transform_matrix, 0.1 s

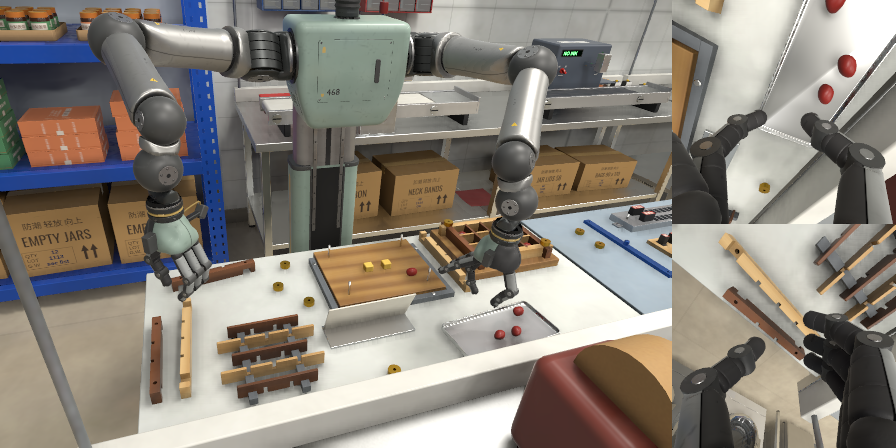R 519 -477 174, 0 0 -100, 64 76 0, 36, tips 0 -27 145, 23 26 147, 0 26 147, -23 26 147. L 621 153 96, -5 -2 -100, 91 41 -5, 32, tips 0 26 145, 23 -102 129, 0 -24 147, -23 -103 129. Base. Camera 1255 -424 713, -82 29 -50, 31 95 4
right matrix: -0.765 0.644 0.002 0.519 0.644 0.765 0.003 -0.477 0.000 0.004 -1.000 0.174; gripper: 0.036; thumb: 0.000 -0.027 0.145; index: 0.023 0.026 0.147; middle: 0.000 0.026 0.147; ring: -0.023 0.026 0.147
left matrix: -0.416 0.908 -0.045 0.621 0.910 0.415 -0.025 0.153 -0.004 -0.051 -0.999 0.096; gripper: 0.032; thumb: 0.000 0.026 0.145; index: 0.023 -0.102 0.129; middle: 0.000 -0.024 0.147; ring: -0.023 -0.103 0.129
base: 0.000 0.000 0.000

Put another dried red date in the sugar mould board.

right matrix: -0.765 0.644 0.001 0.519 0.644 0.765 0.003 -0.476 0.001 0.003 -1.000 0.173; thumb: 0.000 -0.028 0.144; index: 0.023 0.026 0.146; middle: 0.000 0.026 0.146; ring: -0.023 0.026 0.146
left matrix: -0.478 0.878 -0.035 0.660 0.879 0.477 -0.022 0.170 -0.003 -0.042 -0.999 0.088; thumb: 0.000 0.025 0.144; middle: 0.000 -0.024 0.146
